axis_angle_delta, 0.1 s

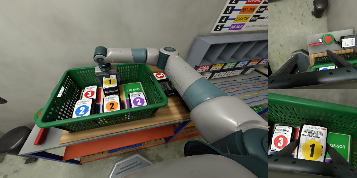R 671 -14 134, 26 -3 -97, -12 -99 0, 117. L 442 437 294, 0 0 -100, 99 -12 0, 128. Base. Head -18 46. Camera 131 -23 595, 66 -22 -72, -31 -95 0

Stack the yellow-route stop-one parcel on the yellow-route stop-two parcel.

right position: 0.0 0.0 -0.3; gripper: 10.7
left position: 0.0 0.0 0.0; rotation: 0.69 0.18 0.70 0.1
base: 0.0 0.0 0.0
head: 0.1 0.0
